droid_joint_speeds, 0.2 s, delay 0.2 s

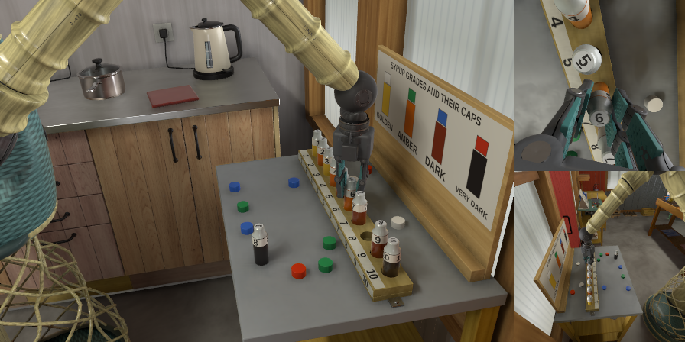R joints 137 19 -15 92 -5 -42 -57, 751 -524 945, -1 0 -100, 60 -80 -1, 28. Torso joints 636. Base. Camera 126 -1179 1497, 44 76 -49, 84 -53 -7

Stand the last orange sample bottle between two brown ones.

[0.00, 0.00, 0.00, 0.00, 0.00, 0.00, 0.00, 0.84, 0.000, 0.000, 0.000, 0.00]
